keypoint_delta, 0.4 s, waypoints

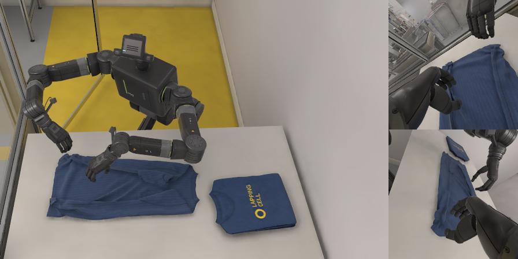R -489 1557 1201, 0 100 0, 90 0 -44, 40, tips 15 19 124, 21 75 126, 4 75 125, -12 75 122, -28 77 109. L -297 1542 1041, 0 100 0, 95 0 32, 41, tips 15 -19 124, 21 -74 125, 4 -75 125, -12 -75 122, -28 -77 109. Base. Camera 2465, 6 76 65, 100 -8 0

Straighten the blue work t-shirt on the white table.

R502500500496499501504499498t500500501i500500500m500500500r500499500l500500500 L502500500495500498504499501t500500500i500500499m500499500r500500500 B494504606
